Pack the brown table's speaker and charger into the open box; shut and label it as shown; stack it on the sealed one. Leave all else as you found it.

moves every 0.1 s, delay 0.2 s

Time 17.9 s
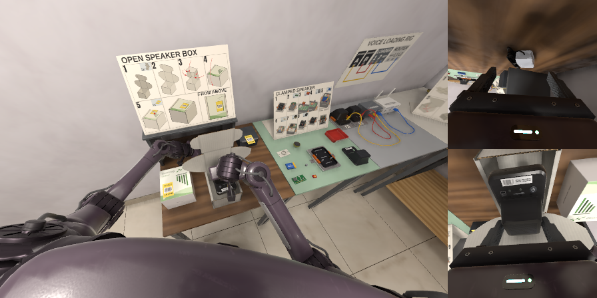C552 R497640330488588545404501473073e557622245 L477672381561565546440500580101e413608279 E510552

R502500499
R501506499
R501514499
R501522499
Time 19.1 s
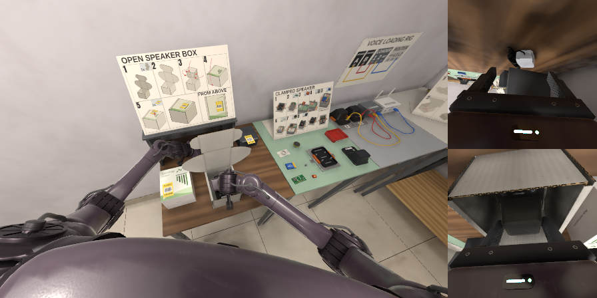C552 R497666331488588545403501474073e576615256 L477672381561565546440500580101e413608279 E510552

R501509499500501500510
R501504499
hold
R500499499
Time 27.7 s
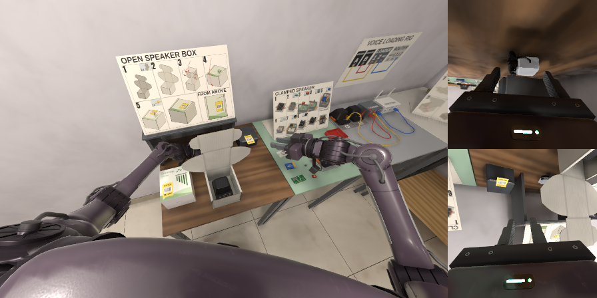C552 R551617352444554563426500433030e603605239 L477680383560567545441498581085e416608283 E510552

hold
L499499499500500500460
L499499499500500500460
L500499499500500500460
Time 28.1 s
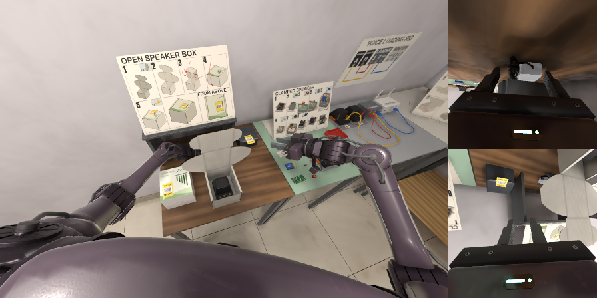C552 R551617352444553563426500433030e603605239 L478682384559568543441500581085e419608285 E510552

hold
L500499499500500500460
L500498499500500500460
L500498499500500500460
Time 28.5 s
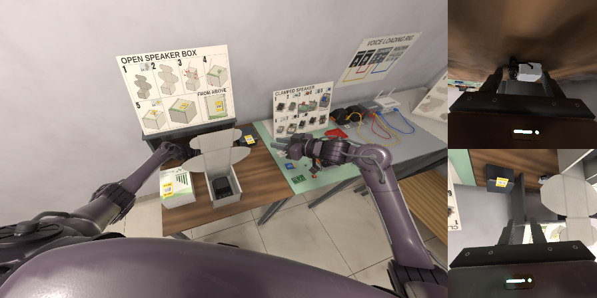C552 R551617352444554563426500433030e604605239 L478682384559568543441500581068e419608285 E510552

L500499499500500500490
L499499499500500500490
L500499498500500500490
hold
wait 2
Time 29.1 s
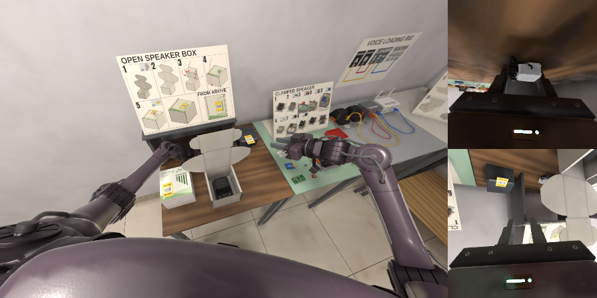C552 R551617352444553563426500433030e604605239 L478682384559568543441500581055e419608285 E510552

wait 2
L497494497
L495487495501500500500
L491479492503501500500
L488472489506503500500
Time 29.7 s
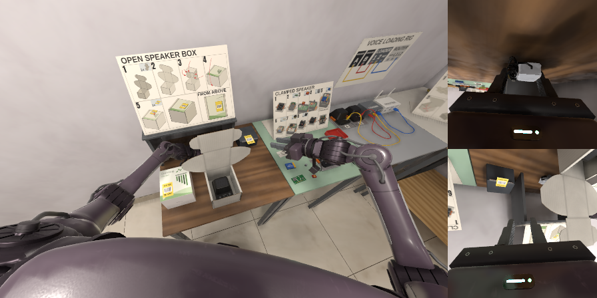C552 R551617352444554563426500433030e603605239 L477680383559568543441500581055e418608285 E510552

L485465488510505500500
L482461487514507500500
L480461484514507500500
L478464481512505499500
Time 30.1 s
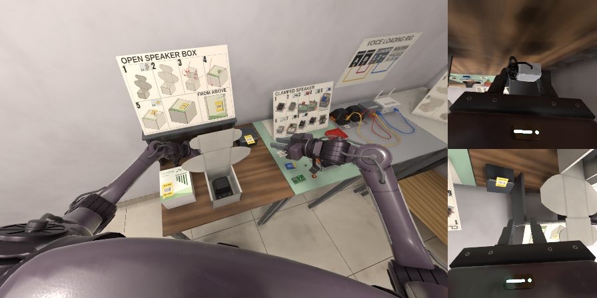C552 R551617352443553563426500433030e604605239 L472667379561563548445490583055e408607277 E510552

L475469476508502497500
L473474470503500496500
L470479464499498495500
L468482460496496493500
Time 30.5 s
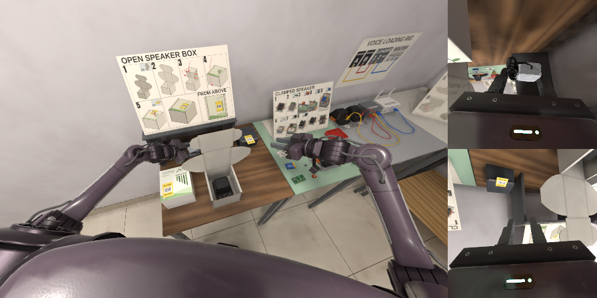C552 R551617352443554563426500433030e604605240 L461653370565554553450478584055e394602264 E510552

L468484459494495492500
L468484459493495493500
L469485459494495493500
L472486459493495493500e497486457
